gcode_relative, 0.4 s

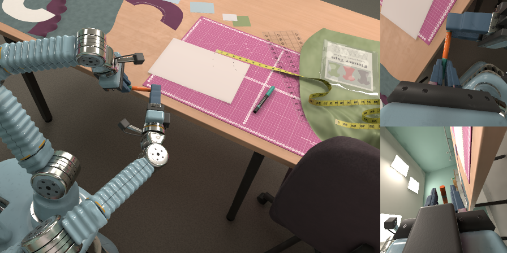R 219 523 836, -48 87 11, -17 3 -98, 33. L 140 481 860, 6 39 -92, 43 -84 -33, 12. Camera 585 -57 1608, -22 54 -81, 88 46 7

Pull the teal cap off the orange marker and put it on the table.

T1 G91 G1 X-3.6 Y7.0 Z1.0
T2 G91 G1 X0.0 Y0.0 Z0.0 A0.0 B0.0 C0.0 S0.0
